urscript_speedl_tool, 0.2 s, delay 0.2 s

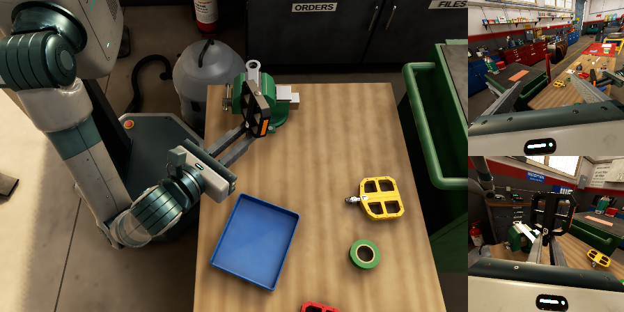R 6 647 411, 64 20 74, 76 0 -65, 17. L 86 419 767, 61 25 -75, -77 -4 -64, 128. Camera 821, -4 88 48, 100 4 0

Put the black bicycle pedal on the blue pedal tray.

speedl(in_tool([-0.085, 0.093, -0.123, 0.03, -0.67, -0.03]), a=5) # right
rq_move(255) # right
speedl(in_tool([0.000, 0.000, 0.000, 0.00, 0.00, 0.00]), a=5) # left
rq_move(0) # left
